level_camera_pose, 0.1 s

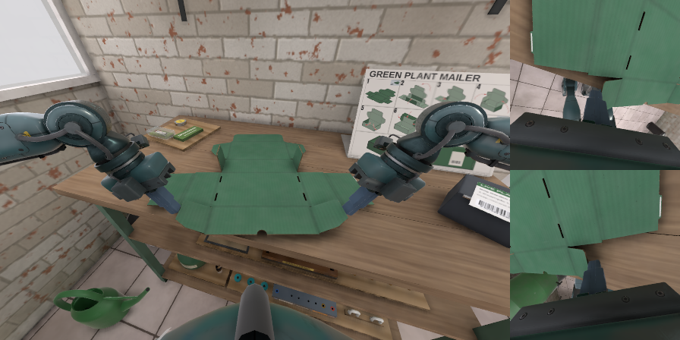R 208 295 242, -37 93 0, 93 37 0, 0. L -181 295 245, 37 93 1, 93 -37 -1, 0. Base. Head 0 38. Camera 350, 0 62 79, 100 0 0
R552574310463593500593537500000 L455574311537593501593463499000 B500500500 E500500

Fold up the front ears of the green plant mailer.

R557578310464593500593536500000 L449579311535594501594465499000
